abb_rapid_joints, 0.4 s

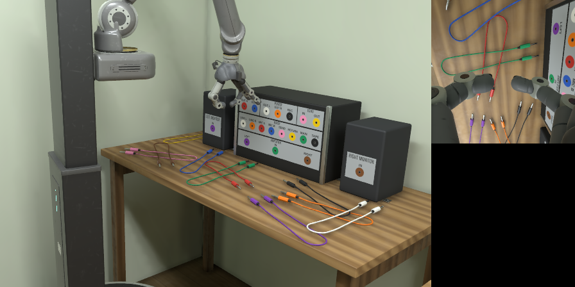R joints 13 31 8 129 11 22 -32, 481 3 255, 6 15 -99, 99 8 7, 22, tips 0 -24 158, 30 123 159, 0 21 160, -30 123 159. Torso joints 985. Camera -419 -1528 599, 47 84 -27, 88 -48 3
MoveAbsJ [12.7,31.0,7.7,128.7,10.9,21.7,-32.0], vmax, fine, tool0;
g_MoveTo 22.2;
Set_thumb [0.0,-24.3,157.7];
Set_index [30.3,122.6,158.9];
Set_middle [0.0,21.2,159.9];
Set_ring [-30.3,122.6,158.9];
Set_torso [984.5];

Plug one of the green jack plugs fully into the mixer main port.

MoveAbsJ [24.7,36.5,16.9,130.3,24.2,12.3,-30.2], vmax, fine, tool0;
g_MoveTo 21.9;
Set_thumb [0.0,-24.0,157.6];
Set_index [30.3,125.0,156.7];
Set_middle [0.0,21.4,160.0];
Set_ring [-30.3,125.0,156.7];
